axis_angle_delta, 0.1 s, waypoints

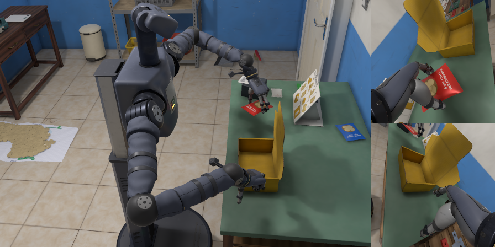R 434 -246 957, 5 7 -100, 62 78 8, 96, tips 15 -12 123, 23 106 124, 6 106 126, -10 40 66, -22 39 60. L 470 314 955, 4 -2 -100, -63 77 -4, 89, tips 16 5 124, 23 -99 125, 6 -99 125, -10 -43 56, -22 -42 51. Base. Camera 385 -1195 1987, -14 79 -60, 99 13 -6

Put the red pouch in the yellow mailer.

right position: 0.0 0.0 0.1; gripper: 9.5; thumb: 0.0 0.0 0.0; index: 0.0 0.0 0.0; middle: 0.0 0.0 0.0; ring: 0.0 0.0 0.0; little: 0.0 0.0 0.0
left position: -2.2 -2.5 0.1; rotation: -0.05 -0.02 1.00 9.5; gripper: 7.5; thumb: 0.1 -2.6 0.1; index: -0.1 1.3 0.2; middle: 0.1 1.2 0.1; ring: 0.0 0.1 0.0; little: 0.0 0.0 0.0
base: 0.0 0.0 0.1
